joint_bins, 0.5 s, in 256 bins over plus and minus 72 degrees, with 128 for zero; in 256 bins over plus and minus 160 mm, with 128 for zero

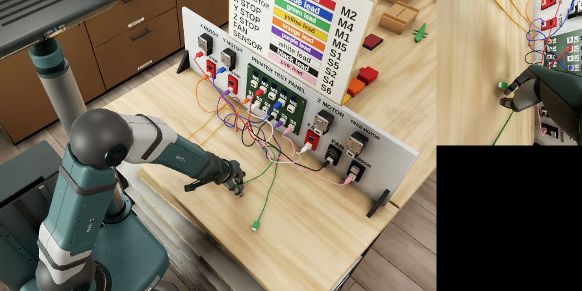R joints -88 23 126 -6 -50, 89 494 20, 47 16 -87, -59 78 -18, 2, tips 15 35 124, 16 60 125, 6 44 75. Torso joints 612. Base. Camera 496 30 1009, -45 42 -78, 69 73 -1

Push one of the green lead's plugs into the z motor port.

120 131 123 130 128 7 128 128 128 128 128 128 128 128 128 128 128 128 128
